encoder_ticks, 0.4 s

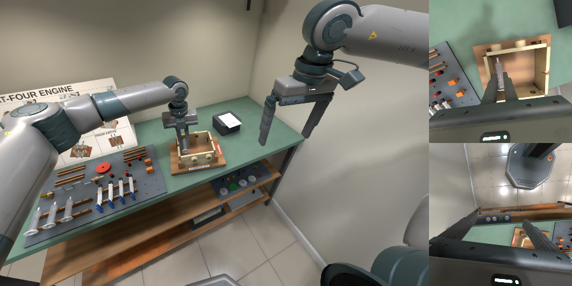R joints 120 60 -95 129 -65 97 -111, 431 -296 273, 0 0 -100, 0 100 0, 128. L joints 89 10 -91 77 90 -88 -114, 666 -10 80, -1 0 -100, -1 -100 0, 16. Torso joints 646. Base. Head -13 43. Camera 137 -21 576, 71 -17 -69, -23 -97 0
3408,2733,971,3511,1303,3153,789,128,3059,2167,1009,2919,3066,1043,748,16,646,0,0,2048,1898,2538

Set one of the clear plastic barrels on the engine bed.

3408,2733,971,3511,1303,3153,789,128,3049,2147,1010,2851,3057,1050,705,0,646,0,0,2048,1898,2538
